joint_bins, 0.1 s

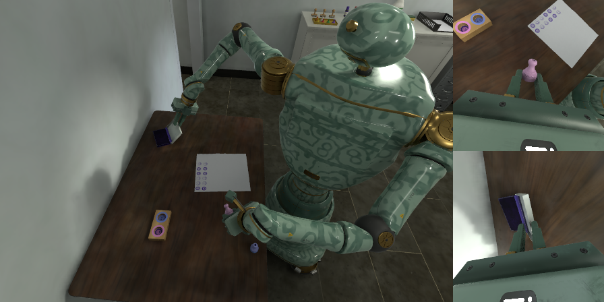R joints 90 130 -118 112 -121 32 108, 198 -644 72, 40 -24 -88, -75 47 -47, 14. L joints 65 -2 -63 71 103 -90 -24, 459 -155 110, -21 -58 -79, -94 34 0, 26. Torso joints 281. Base. Camera 778 32 816, -56 -38 -73, -58 81 3

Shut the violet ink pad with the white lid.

122 122 136 125 137 135 122 33 128 128 128 128 128 128 128 0 128 128 128 128
